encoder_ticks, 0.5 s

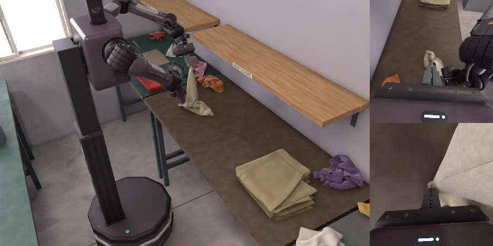R joints 48 -7 -85 53 -49 -49 112, 476 126 16, 31 4 -95, 25 -97 4, 2. L joints 96 47 -116 89 -36 34 -127, 541 119 244, 0 -67 -74, -100 0 0, 2. Torso joints 835. Base. Camera -248 -1514 1176, 33 74 -59, 89 -45 -7
2599,1968,1086,2654,1489,1486,3321,2,3138,2585,727,3058,1638,2430,598,2,835,0,0,2048

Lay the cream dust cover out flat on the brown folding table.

2610,1990,1102,2709,1432,1465,3368,0,3138,2587,727,3060,1638,2430,598,5,836,0,0,2048
